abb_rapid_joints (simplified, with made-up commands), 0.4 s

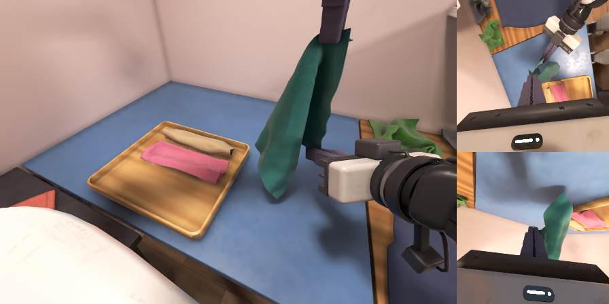R joints 98 33 -92 130 41 -60 73, 472 47 139, 66 55 -52, -65 76 -1, 2. L joints 152 20 -113 79 134 -89 140, 459 83 351, 32 -10 -94, -95 3 -32, 2. Torso joints 201. Base. Head 32 42. Camera 141 44 397, 63 39 -67, 53 -85 0
T_ROB_R: MoveAbsJ [98.3,33.5,-92.2,130.3,41.4,-60.4,73.0], v10, fine, tool0;
T_ROB_R: g_MoveTo 2.0;
T_ROB_L: MoveAbsJ [151.9,20.4,-113.4,79.0,133.6,-88.6,139.7], v10, fine, tool0;
T_ROB_L: g_MoveTo 2.4;
Set_torso [201.1];
Set_base [0.0,0.0,0.0];
Set_head [32.0,42.0];

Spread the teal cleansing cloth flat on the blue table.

T_ROB_R: MoveAbsJ [107.0,40.7,-93.4,126.4,67.3,-50.2,48.6], v100, fine, tool0;
T_ROB_R: g_MoveTo 3.0;
T_ROB_L: MoveAbsJ [152.5,21.7,-113.9,80.7,134.0,-89.1,141.6], v30, fine, tool0;
T_ROB_L: g_MoveTo 3.1;
Set_head [32.1,42.0];
